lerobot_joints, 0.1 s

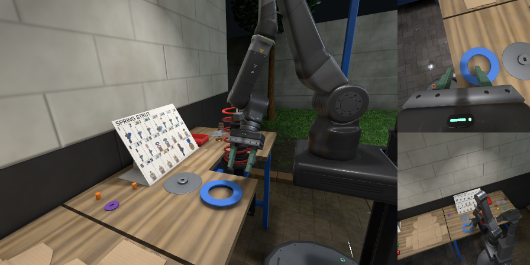R joints -20 36 119 82 31 44, 330 205 115, 10 57 -82, 99 -17 0, 54. Torso joints 518. Base. Camera 165 751 418, 47 -83 -30, -88 -47 -8
{"j1.pos": -19.6, "j2.pos": 36.5, "j3.pos": 119.4, "j4.pos": 81.7, "j5.pos": 30.5, "j6.pos": 44.2, "grip.pos": 49, "t1.pos": 517.7, "forward.pos": 0.0, "left.pos": 0.0, "turn_left.pos": 0.0}

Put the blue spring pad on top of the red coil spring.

{"j1.pos": -18.9, "j2.pos": 40.5, "j3.pos": 119.3, "j4.pos": 87.8, "j5.pos": 30.5, "j6.pos": 36.4, "grip.pos": 49, "t1.pos": 517.9, "forward.pos": -0.2, "left.pos": 0.0, "turn_left.pos": 0.0}
